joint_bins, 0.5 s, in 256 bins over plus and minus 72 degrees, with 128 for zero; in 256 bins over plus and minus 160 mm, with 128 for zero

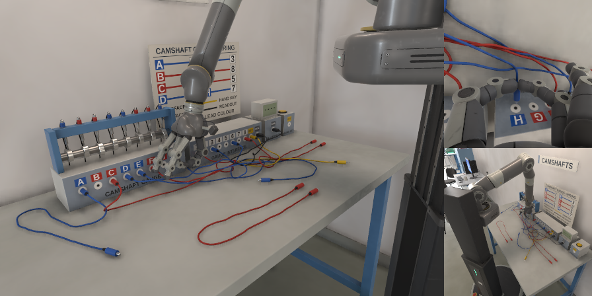R joints 38 63 23 104 -37 16 -61, 574 -112 895, 14 18 -97, 47 86 22, 0, tips 0 -13 158, 30 95 176, 0 9 160, -30 95 176. Torso joints 985. Base. Camera 230 698 1255, 25 -91 -33, -97 -25 -4

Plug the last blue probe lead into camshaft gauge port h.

129 130 130 123 127 132 125 0 128 128 128 128 128 128 128 128 128 128 128 128 128 128 128 128
